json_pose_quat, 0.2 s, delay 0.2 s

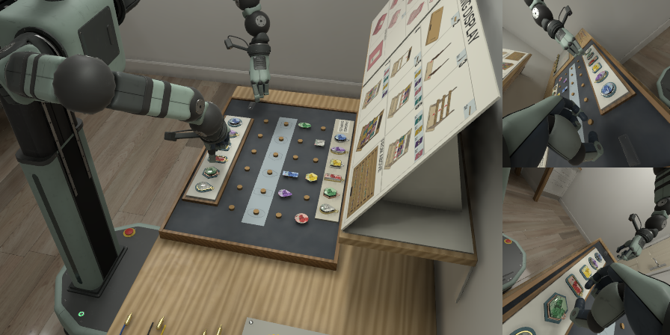R 411 -57 72, 1 0 -100, -11 99 0, 10, tips 15 23 90, 14 56 91, 5 37 62, -8 34 55. L 448 213 74, 0 1 -100, -32 95 1, 12, tips 15 -22 91, 14 -57 92, 5 -37 62, -8 -34 55. Base. Camera 736 -904 805, -20 73 -65, 97 25 -3
{"right": {"position": [0.411, -0.057, 0.072], "rotation": [0.003, -0.053, 0.999, -0.001], "gripper": 0.010, "thumb": [0.015, 0.023, 0.090], "index": [0.014, 0.056, 0.091], "middle": [0.005, 0.037, 0.062], "ring": [-0.008, 0.034, 0.055]}, "left": {"position": [0.448, 0.213, 0.074], "rotation": [0.001, 0.160, -0.987, -0.006], "gripper": 0.012, "thumb": [0.015, -0.022, 0.091], "index": [0.014, -0.057, 0.092], "middle": [0.005, -0.037, 0.062], "ring": [-0.008, -0.034, 0.055]}, "base": [0.000, 0.000, 0.000]}

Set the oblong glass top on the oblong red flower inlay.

{"right": {"position": [0.434, -0.167, 0.079], "rotation": [0.002, -0.052, 0.999, -0.001], "index": [0.015, 0.055, 0.091], "ring": [-0.008, 0.034, 0.054]}, "left": {"position": [0.439, 0.226, 0.066], "rotation": [0.004, 0.419, -0.908, -0.012], "gripper": 0.013}}
